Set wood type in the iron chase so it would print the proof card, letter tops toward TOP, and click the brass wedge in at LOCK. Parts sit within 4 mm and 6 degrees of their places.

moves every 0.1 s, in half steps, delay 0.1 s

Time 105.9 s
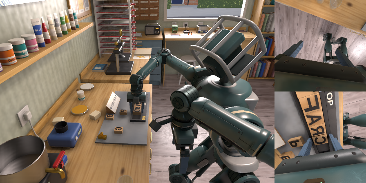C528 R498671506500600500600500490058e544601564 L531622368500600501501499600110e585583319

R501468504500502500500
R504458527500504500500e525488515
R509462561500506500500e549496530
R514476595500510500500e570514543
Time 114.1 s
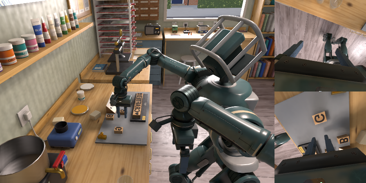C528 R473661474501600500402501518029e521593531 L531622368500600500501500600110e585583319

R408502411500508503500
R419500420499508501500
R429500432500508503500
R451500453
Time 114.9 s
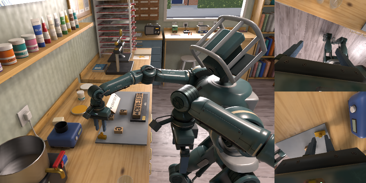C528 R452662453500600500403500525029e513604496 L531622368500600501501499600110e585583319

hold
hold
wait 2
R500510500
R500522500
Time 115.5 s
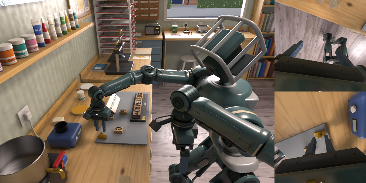C528 R452663453500600500403500525029e513604496 L531622368500600501501499600110e585583319

R500534500
R500538500
R503528500
R500514500499502501471
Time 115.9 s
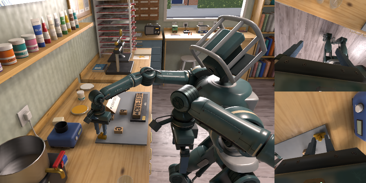C528 R452670453500600500403500525029e512607497 L531622368500600501501499600110e585583319

R500504500
R500500500500500500500
hold
R500496500
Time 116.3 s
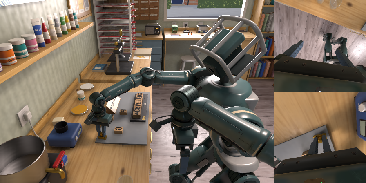C528 R452671453500600500403500525015e512608497 L531622368500600501501499600110e585583319

R501482501
R506464506
R527448522500498500500
R547442540499496499500e514436581
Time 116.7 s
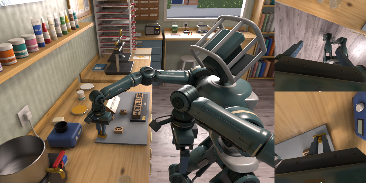C528 R453666454500600500403500525015e513603502 L531622368500600501501499600110e585583319

R568458559499492499500e524440608
R587484572499492499500e531456621
R594498579499492499500
R596500582500490497500
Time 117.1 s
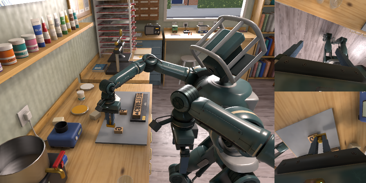C528 R468659467499600499402499520015e520592527 L531622368500600501501499600110e585583319

R599500582501490499500
R598502581501490499500
R588502573500492497500
R574502562500494497500
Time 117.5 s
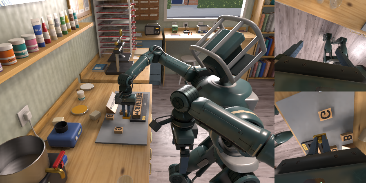C528 R488659485499600500401499513015e532590548 L531622368500600501501499600110e585583319

R547508540501496499500
R524514519
R508512506500498500500
hold
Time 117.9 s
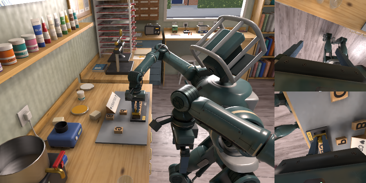C528 R497661492500600500401500511015e537591554 L531622368500600501501499600110e585583319

hold
hold
hold
R500510503
R500522503501502499500
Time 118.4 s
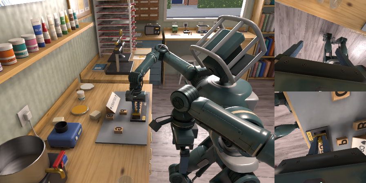C528 R497661492499600500401499510015e537592555 L531622368500600501501499600110e585583319

R500528503
R499528501
R500524500
R500518500e497500497
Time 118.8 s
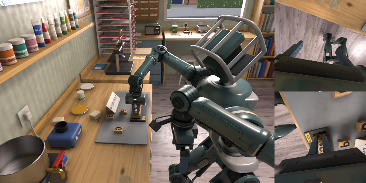C528 R497667493500600500401500511015e536594554 L531622368500600501501499600110e585583319

R500514500
R500516500
R501524501
R501528501
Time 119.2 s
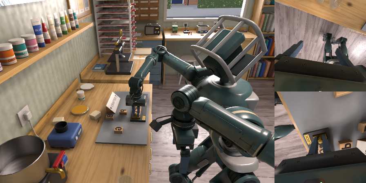C528 R497669492499600500401499511015e535594554 L531622368499600501501499600110e585583319

R500530503
R501528504
hold
hold
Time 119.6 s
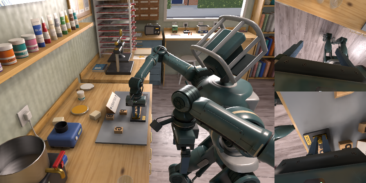C528 R497669492499600500401499511015e535594554 L531622368499600501501499600110e585583319

R501530504
R501534504
R501536504
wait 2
R500520503
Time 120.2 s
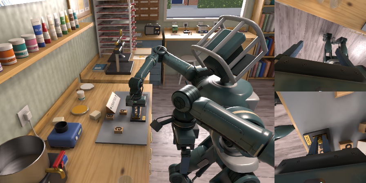C528 R497669492500600500401500511015e535594554 L531622368499600501501499600110e585583319

R500508500
R500502500
R500498500
R500496500
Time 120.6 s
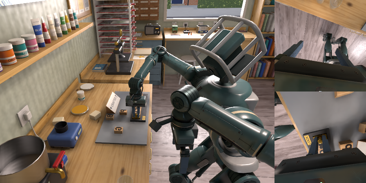C528 R497669492500600500401500511015e535594554 L531622368500600501501499600110e585583319

hold
hold
R500498500
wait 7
R500500500500500500515
hold
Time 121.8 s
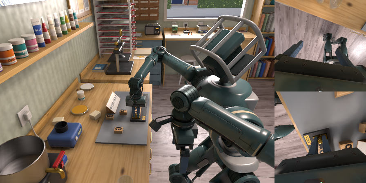C528 R497669492500600500401500511017e535594554 L531622368500600501501499600110e585583319

hold
hold
R500498500
R501484499
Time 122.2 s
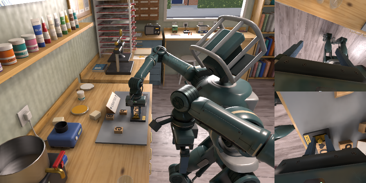C528 R497669492500600500401500511030e535594554 L531622368500600501501499600110e585583319

R503462500
R509436497
R516418493
R526406486
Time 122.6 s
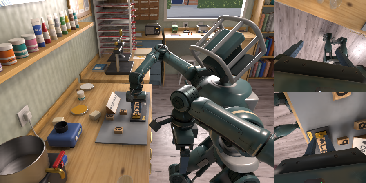C528 R499657491500600500401500511030e538589555 L531622368500600501501499600110e585583319

R533406485
R534420484
R531440486e518468496
R521462490499500499500
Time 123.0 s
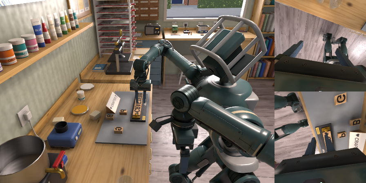C528 R506640488500600500401500511030e543582554 L531622368500600501501499600110e585583319

R511480495
hold
R501498499
hold
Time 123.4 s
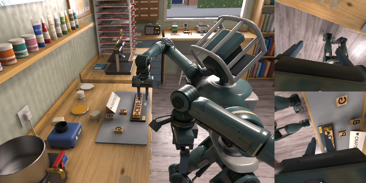C528 R507637488500600500401500511030e543581554 L531622368500600501501499600110e585583319

hold
hold
hold
hold
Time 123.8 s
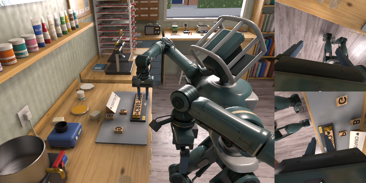C528 R507637488500600500401500511030e543581554 L531622368500600501501499600110e585583319

hold
hold
hold
hold
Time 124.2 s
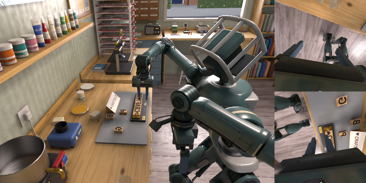C528 R507637488500600500401500511030e543581554 L531622368500600501501499600110e585583319

done
